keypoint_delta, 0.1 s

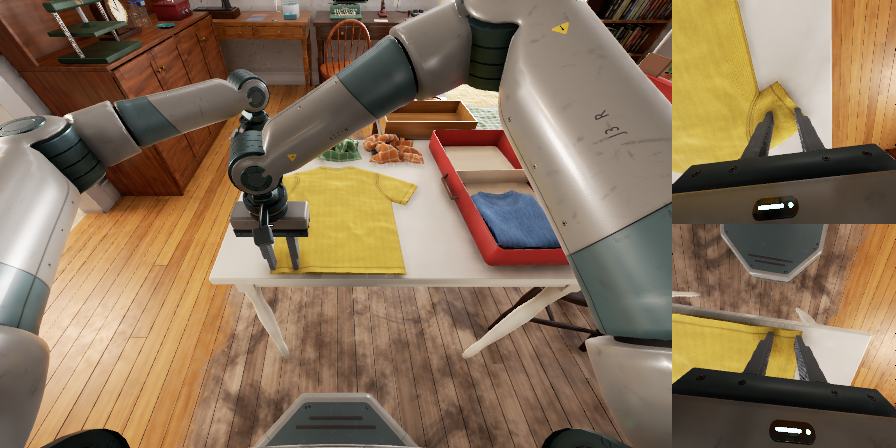R -113 468 305, 0 100 0, -100 0 0, 39. L -185 468 563, 0 100 0, -100 0 0, 39. Base. Head 0 48. Camera 482, 0 74 67, 100 0 0

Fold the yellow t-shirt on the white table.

R500501500493500500507500500 L500501500507501500493500500 B500500500
